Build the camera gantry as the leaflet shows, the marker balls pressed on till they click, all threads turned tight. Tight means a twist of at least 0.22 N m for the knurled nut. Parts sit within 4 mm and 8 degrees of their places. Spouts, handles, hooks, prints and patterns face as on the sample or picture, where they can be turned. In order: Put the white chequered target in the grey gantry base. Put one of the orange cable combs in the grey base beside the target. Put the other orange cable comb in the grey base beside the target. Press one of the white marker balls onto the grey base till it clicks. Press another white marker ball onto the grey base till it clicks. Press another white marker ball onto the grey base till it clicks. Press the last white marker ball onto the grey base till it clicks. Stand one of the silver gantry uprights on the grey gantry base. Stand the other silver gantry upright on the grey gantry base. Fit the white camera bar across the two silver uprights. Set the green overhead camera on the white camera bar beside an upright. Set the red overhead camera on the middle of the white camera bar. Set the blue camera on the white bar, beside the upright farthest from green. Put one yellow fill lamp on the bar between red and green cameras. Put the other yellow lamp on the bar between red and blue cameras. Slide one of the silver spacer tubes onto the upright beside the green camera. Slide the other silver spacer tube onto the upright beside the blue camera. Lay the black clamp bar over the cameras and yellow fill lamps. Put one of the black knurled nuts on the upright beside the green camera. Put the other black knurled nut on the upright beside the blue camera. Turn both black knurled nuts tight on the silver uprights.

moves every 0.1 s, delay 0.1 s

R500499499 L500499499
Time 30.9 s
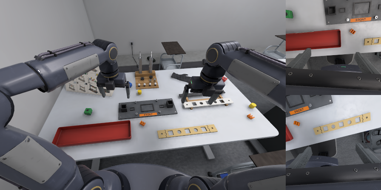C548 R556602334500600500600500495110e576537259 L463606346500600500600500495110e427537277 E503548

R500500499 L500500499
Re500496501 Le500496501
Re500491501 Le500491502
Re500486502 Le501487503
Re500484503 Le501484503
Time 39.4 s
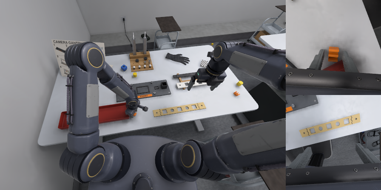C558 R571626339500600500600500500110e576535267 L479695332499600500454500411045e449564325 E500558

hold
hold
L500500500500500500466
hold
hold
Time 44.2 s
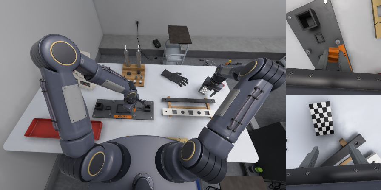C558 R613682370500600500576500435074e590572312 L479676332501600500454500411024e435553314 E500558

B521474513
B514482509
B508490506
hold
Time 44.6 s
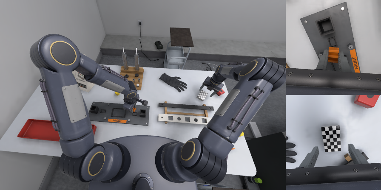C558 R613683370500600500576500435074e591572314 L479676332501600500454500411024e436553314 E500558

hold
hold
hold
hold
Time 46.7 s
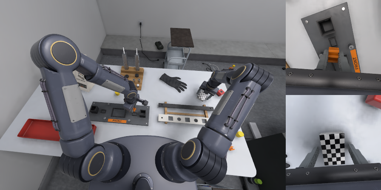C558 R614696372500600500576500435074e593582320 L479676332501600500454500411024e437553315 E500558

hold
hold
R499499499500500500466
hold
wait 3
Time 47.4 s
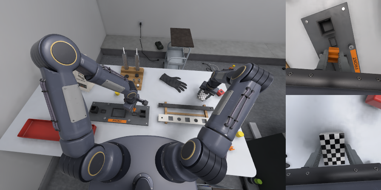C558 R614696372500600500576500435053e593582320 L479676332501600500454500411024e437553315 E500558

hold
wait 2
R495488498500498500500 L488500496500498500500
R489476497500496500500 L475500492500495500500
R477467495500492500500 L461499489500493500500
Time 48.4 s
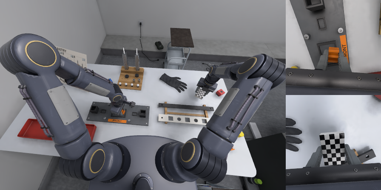C558 R601681369500600500586500449053e587567314 L459676327501600500467500406024e426549307 E500558

R452495489500481500500 L448499485500490501500
R452497488499481500500 L449499486500490500500
R452498488499482500500 L449500486500490500500
R451497489500482500500 L448500485500490501500
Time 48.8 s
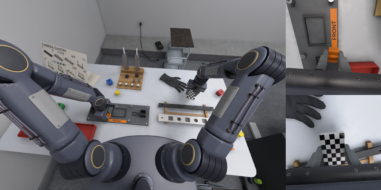C558 R581679364501600500597499475053e580560313 L437676321501600500481500402024e414546297 E500558

R453497489500482500500 L450499485500490501500
R453498489500481501500 L449499485500490500500
R452498488500481501500 L449500485500490500500
R452498488500482500500 L450500486500491501500
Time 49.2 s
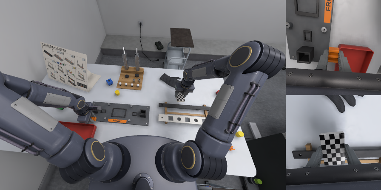C558 R560678359500600500600500503053e572557314 L414676314501600500497500400024e405545285 E500558

R452498488500482500500e481498505 L448499486500490501500
R453497489500482500500 L448499485500490500500
R453497489500481501500 L450499485500490500500
R452498488500481501500 L451499486500491501500
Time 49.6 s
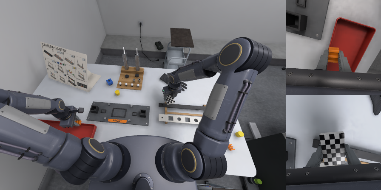C558 R539677355501600500595499530053e563555316 L392676308501600500511500401024e398546276 E500558

R453498488500482500500 L455499487500492501500
R452498488500481500500 L464499489500493500500
R454497489500482500500 L477500493500495500500
R454497489500482501500 L489499496
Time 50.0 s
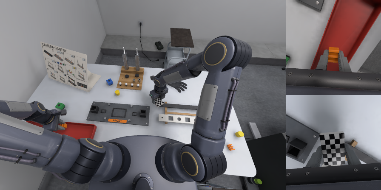C558 R518677350501600500583499556053e552555318 L373676303501600500524500403024e394549271 E500558

R453498489500482501500
R454498489500482500500 L501499499
R454498489500481500500
R454498489500482501500
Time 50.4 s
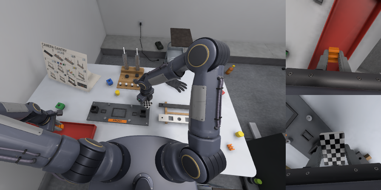C558 R497676345500600500564500577053e541557320 L370676302500600500526500403024e393549271 E500558

R453498488500482501500
R453500488500481500500
R453503488500481500500
R453506489500482501500e470520505
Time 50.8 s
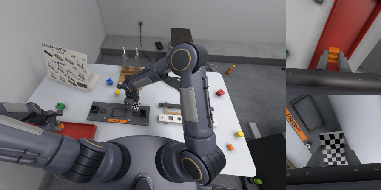C558 R479676341500600500544500590053e528562321 L370676302500600500526500403024e393549271 E500558

R455510489500482501500e470523505
R462517490501484500500e470525504
R471522492501488500500e473525503
R483522496500493501500
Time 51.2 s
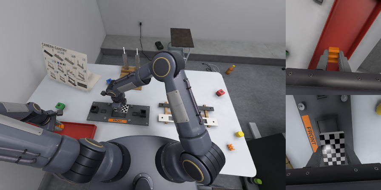C558 R459680336501600499517501598053e515571323 L370676302500600500526500403024e393549271 E500558

R493518498
R499511499
hold
hold
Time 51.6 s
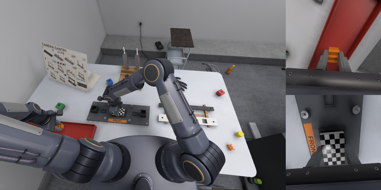C558 R453689334500600500508500600053e510578324 L370676302500600500526500403024e393549271 E500558

hold
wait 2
R503498500 L502499499
hold
hold
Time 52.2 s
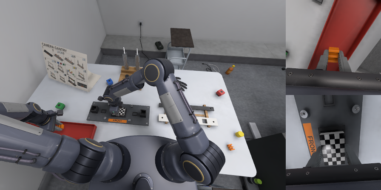C558 R453689335500600500509500600053e510578324 L370676302500600500526500403024e393549271 E500558

hold
R500502498
R499504498
R499505499
R500506499
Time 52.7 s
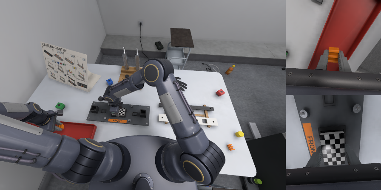C558 R453690334500600500509500600053e510578324 L370676302500600500526500403024e393549271 E500558

R501507499
R501506499
hold
R501500499
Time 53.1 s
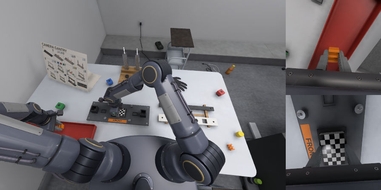C558 R453693334500600500509500600053e509580325 L370676302500600500526500403024e393549271 E500558

hold
hold
R501501499500500500513
hold
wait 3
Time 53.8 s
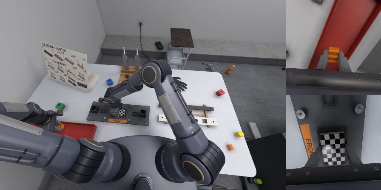C558 R453693334500600500509500600064e508580325 L370676302500600500526500403024e393549271 E500558

R501498500
R501489500
R503478499500500500478 L503499501
R511475497500502500500 L511498506500502500500
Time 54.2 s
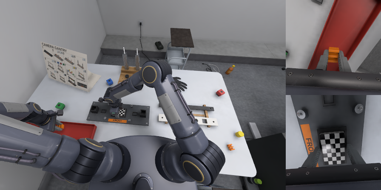C558 R453692334500600500509500600066e509579324 L370676302500600500526500403024e393549271 E500558

R521478496500505500500 L521498512500504500500
R535481495500508500500 L532498520500505500500
R545484493500509500500 L540498524500507500500
R551486492500510500500 L545498527500508500500
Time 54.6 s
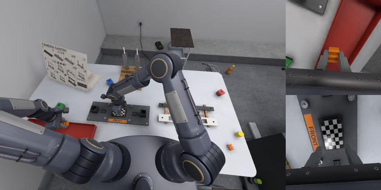C558 R461682333500600500515500599051e517569322 L379676308500600500521500402024e395548274 E500558

R553489492500511500500 L546498528500508500500
R551493492500511499500 L544498527500508500500
R551496492500510499500 L544498527501509500500
R553498492500510500500 L546498528501509500500
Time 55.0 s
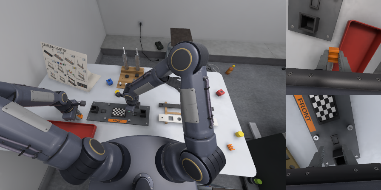C558 R483678330500600500531500595044e531558318 L397675320500600499509499400024e400548283 E500558

R552499492500510500500 L544498527500508500500
R553499492500510500500 L540501526500507500500
R553500492500509500500 L534507522500506500500
R552500491500509499500e531493491 L525518515500505499500
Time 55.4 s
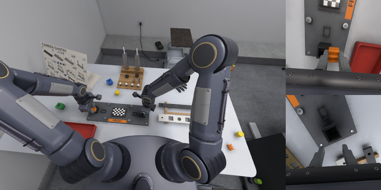C558 R506677327500600501545500589044e544551314 L416675332500600500496500400024e405549294 E500558

R551501490500508499500e531494490 L517527509
R551501490500508500500e529494488 L509526504501501500500
R552501490500509500500 L503520501
R551501489500509500500 L501510500
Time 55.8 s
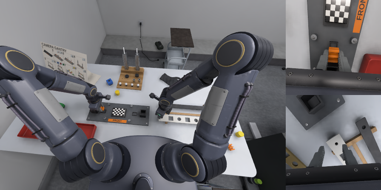C558 R529678323500600500556500583044e557547308 L424685337500600499492499400024e408556306 E500558

R550501488500508500500
R550501485500508499500
R551502482500509499500
R549502479500510500500
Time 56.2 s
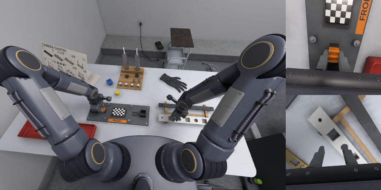C558 R548678319500600500565500576044e569545302 L424688337500600500492500400024e409558309 E500558

R547501477500510500500
R546501477500509499500
R547501476500510499500
R547501475500510500500
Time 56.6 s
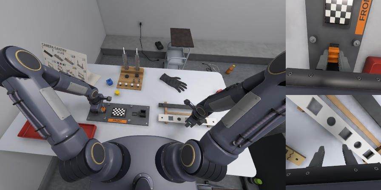C558 R571679309500600500577500564044e581545292 L424688338500600500492500400024e408558309 E500558

R547501475500510500500
R546502475500510499500
R547502474500511499500
R546501475500511500500
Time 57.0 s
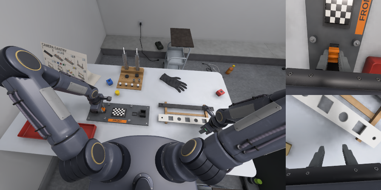C558 R592680299500600501586500552044e591545280 L424688338500600500492500400024e408558309 E500558

R547501474500512500500
R548502473500512500500
R546503473499512500500
R543506475499511499500
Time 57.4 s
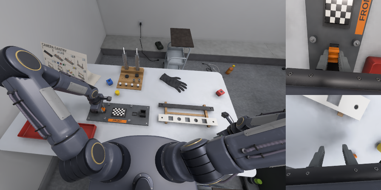C558 R612681288500600501593500536044e599548268 L424688338500600500492500400024e408558309 E500558

R541509478500510499500
R532509483500508500500
R520507488500505500500
R510503493500503499500
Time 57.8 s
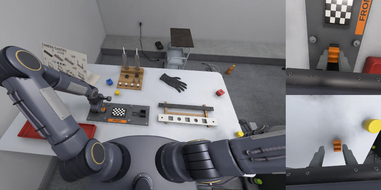C558 R629685280500600500598500522044e605553262 L424688338500600500492500400024e408558309 E500558

L499500499
hold
R499500499
hold
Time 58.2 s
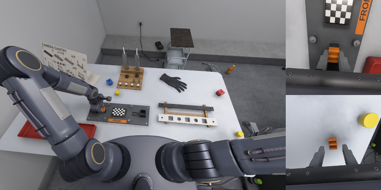C558 R632685278501600500598499519044e607554261 L423688338500600500492500400024e408558309 E500558

hold
R498499499
R498500499 L499500499
hold
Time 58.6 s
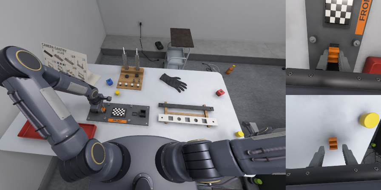C558 R631686278501600500598499519044e607554262 L423688338500600500492500400024e408558309 E500558

hold
L499499499
hold
L500501499
L500503498
L500505498
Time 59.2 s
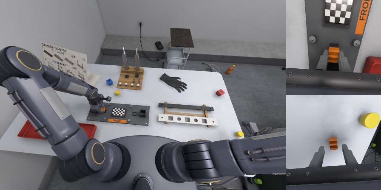C558 R631686278501600500598499519044e607555262 L423689338500600500492500400024e408559309 E500558

L500507498
L500508499
L499510499500501500500
L499509499
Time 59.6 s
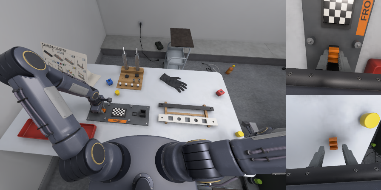C558 R631686278501600500598499519044e607555262 L423692337500600500491500400024e409560311 E500558

L500506499
L500504499
L500502499
L500501499
L500500499
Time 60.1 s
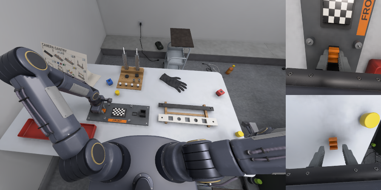C558 R631686278501600500598499519044e607555262 L423692338500600500491500400024e409561313 E500558

hold
hold
R499509499
R499519499
R500523500500500501500
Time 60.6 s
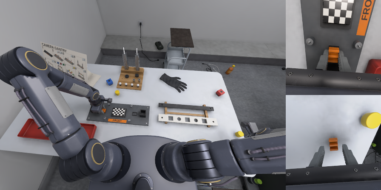C558 R631687278501600500598499519044e608556262 L424692337500600500491500400024e409561312 E500558

R500519500
R500511499
hold
hold
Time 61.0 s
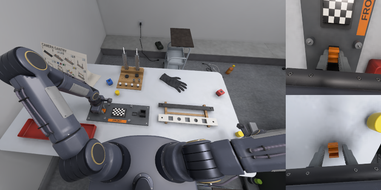C558 R631696278500600500598500519044e613562264 L423692337500600500491500400024e409561312 E500558

hold
R499499499500500500466
hold
hold
R500500500
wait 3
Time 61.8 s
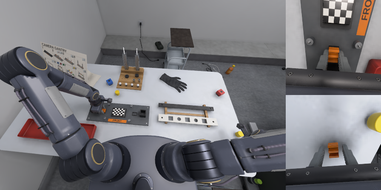C558 R631696278500600500598500519044e613562264 L423692337500600500491500400024e409561312 E500558

hold
hold
hold
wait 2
R500490499 L500501499500500500513
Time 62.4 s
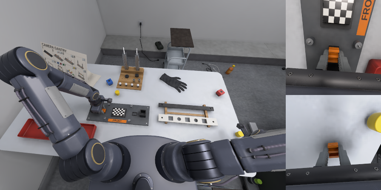C558 R631696278500600500598500519023e613562264 L423692337500600500491500400024e409561312 E500558

R500481499
R499473499
R499470499501500499500
R499474499
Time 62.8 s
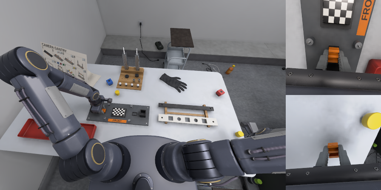C558 R631687278500600500598500519023e609557262 L424693337500600500491500400032e409561312 E500558

R500482499 L499497499
R500490499 L499487499
L500477501500499500500
L503474508500497500500
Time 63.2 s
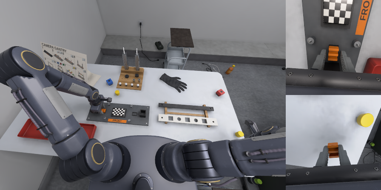C558 R631680278501600501598499519023e603551260 L424689337500600500491500400037e409560311 E500558

L507478517500495499500
L511487530500492499500
L515495540500488500500
L519500545500486500500
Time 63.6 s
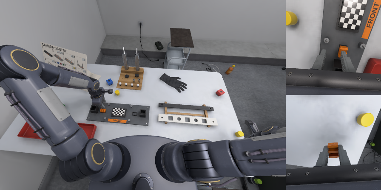C558 R631680278500600501598499519023e603551260 L427681347500600500501500400037e409557308 E500558

L520500549500486500500
L519500549500486500500
L520500550501485500500
L519500548501485500500
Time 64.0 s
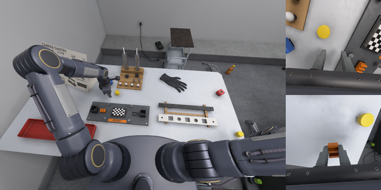C558 R631680278500600501598499519023e603551260 L436682369500600499522499403037e415564318 E500558

L519500548501486500500
L519500548500486500500
L517500544500487500500
L513499534501490500500
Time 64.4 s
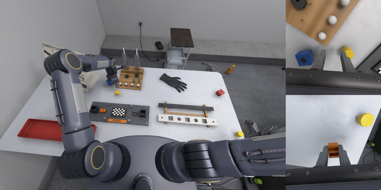C558 R631680278500600501598499519023e603551260 L444682390501600499543499410037e425575329 E500558

L508499523501493500500
L503499512
L500499504501499500500
hold
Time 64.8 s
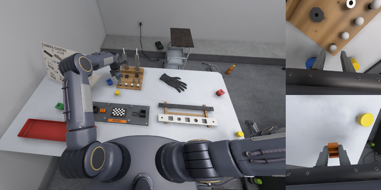C558 R631680278500600501598499519023e603551259 L447682398500600499551499414037e430582334 E500558

hold
L500507499
L500515499
L499519499
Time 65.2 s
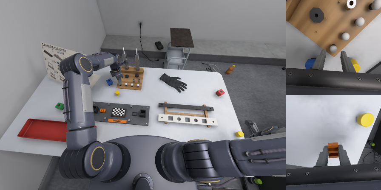C558 R631680278500600501598499519023e603551260 L448684398500600500551500414037e430583334 E500558

L499519499
L499518499
L499514499
L499507499
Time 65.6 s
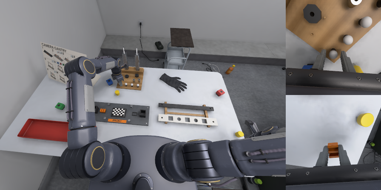C558 R631680278500600501598499519023e603551260 L448692398500600500551500414037e431588336 E500558

hold
hold
L500499499500500500473
hold
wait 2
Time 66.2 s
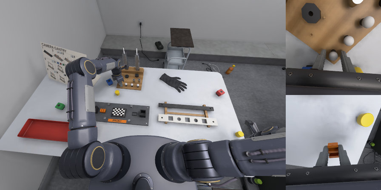C558 R631680278500600501598499519023e603551260 L448693398500600500551500414037e431589336 E500558

hold
hold
hold
hold
R488498505500496500500 L497489497
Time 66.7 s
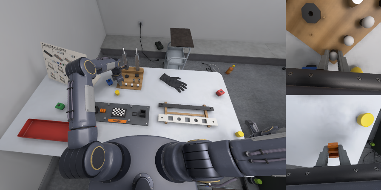C558 R631680278500600501598499519023e603551260 L448693398500600500551500414020e431589336 E500558

R476497512500493500500 L494477494
R465496518500490500500 L485471485
R457496521500487500500 L476471475500500500500
R452496524500486500500 L468476468
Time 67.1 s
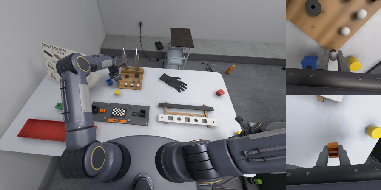C558 R620680284500600500595500531023e600548262 L443684394500600500551500414020e428582333 E500558

R450495525500486501500 L464483463500500500500
R452496525500487501500 L463491462
R452497525500487500500 L462494461
R452498525500487500500e489498523 L462495461
